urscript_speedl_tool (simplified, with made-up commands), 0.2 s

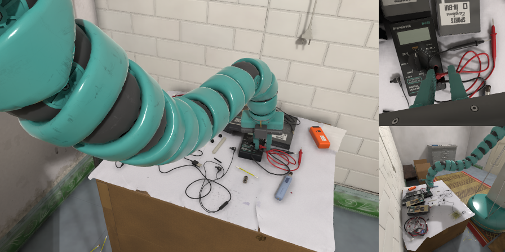R 228 584 710, 20 97 16, 95 -15 -28, 22. Camera 627, 1 59 81, 100 -2 0

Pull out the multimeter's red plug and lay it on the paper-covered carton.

speedl(in_tool([0.003, -0.006, -0.004, -0.61, -0.01, -0.09]), a=5)
rq_move(255)
